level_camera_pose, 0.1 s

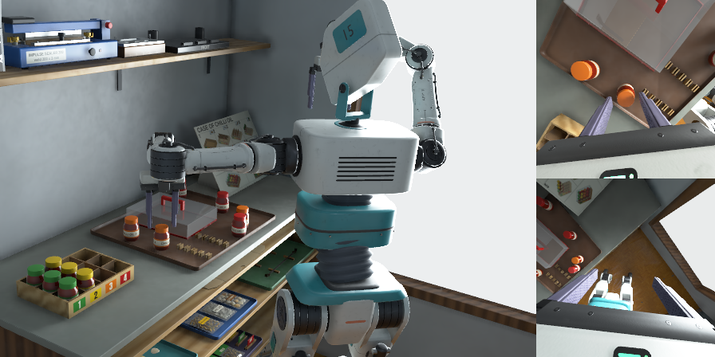R 244 401 1963, 0 100 0, 97 0 24, 128. L -274 739 1625, 0 100 0, 96 0 29, 62. Base. Camera 1679, 3 33 94, 100 -8 0
R561600741500600500597500524128 L431685656500600500596500529062 B500500500

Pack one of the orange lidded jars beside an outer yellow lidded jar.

L431688656500600500596500529062
